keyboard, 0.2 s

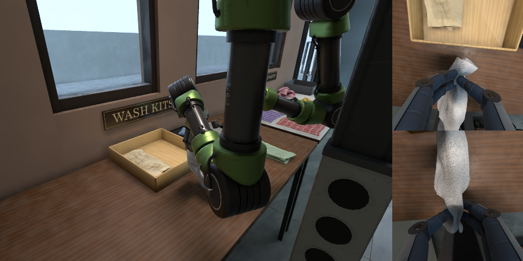R 121 383 608, -2 100 1, 66 0 75, 5, tips 0 -13 145, 12 10 147, -12 8 148. L 11 383 703, -2 100 2, 66 0 75, 0, tips 0 6 145, 12 -9 148, -12 -10 147. Base. Camera 546, 2 41 91, 100 -4 0

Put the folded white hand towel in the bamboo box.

R> a6 f11 s6 x5 L> a6 f11 s6
